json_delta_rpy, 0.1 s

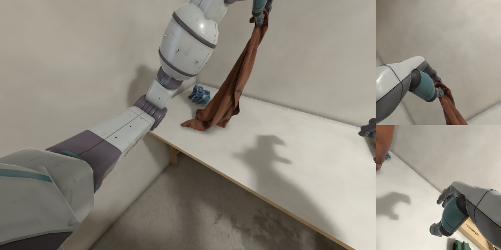R 765 -264 218, 26 7 -96, 93 25 27, 68, tips 21 14 153, 30 103 155, 6 103 155. L 857 177 515, 71 -7 -70, -70 6 -71, 0, tips 22 -46 153, 31 -68 156, 6 -64 154. Base. Head 35 40. Camera 229 49 513, 63 44 -64, 57 -82 0

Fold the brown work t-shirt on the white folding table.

{"left": {"position": {"x": 0.9, "y": -6.1, "z": 14.2}, "rotation": {"roll": 0.1, "pitch": -0.9, "yaw": -0.4}}}
